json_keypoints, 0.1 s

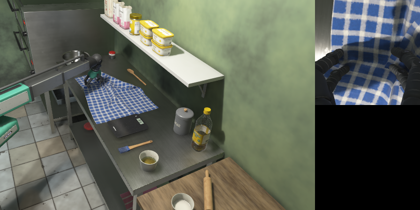R 253 885 21, -25 18 -95, 52 85 2, 88, tips 18 -52 147, 18 52 147, -18 52 146, -18 -45 145. Camera 1059 -688 1039, -15 81 -56, 97 24 9
{"arm": {"points": [283.5, 862.7, 134.5, 224.7, 838.7, 19.3, 281.3, 930.6, 21.8], "thumb": [18.3, -52.0, 146.8], "index": [18.4, 52.0, 146.9], "middle": [-18.4, 52.0, 146.2], "ring": [-18.4, -45.3, 145.0]}}

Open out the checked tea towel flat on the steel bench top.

{"arm": {"points": [280.5, 856.8, 133.3, 222.6, 837.4, 16.6, 279.5, 929.3, 23.4], "thumb": [18.3, -52.5, 146.7], "index": [18.4, 52.4, 146.8], "ring": [-18.4, -82.0, 140.1]}}
